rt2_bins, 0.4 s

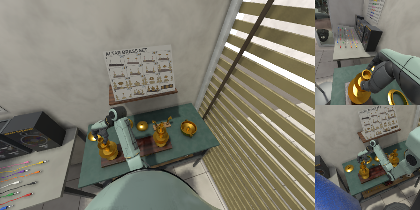R 505 261 275, -28 19 -94, 56 83 0, 24, tips 19 26 148, 20 86 150, 8 53 89, -13 48 79. Base. Head -12 46. Camera 107 -19 937, 67 -15 -72, -21 -98 0

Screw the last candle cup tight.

0 127 128 128 127 128 156 202 128 128 128 128 128 128 128 128 128 128 128 128 128 128 128 128 128
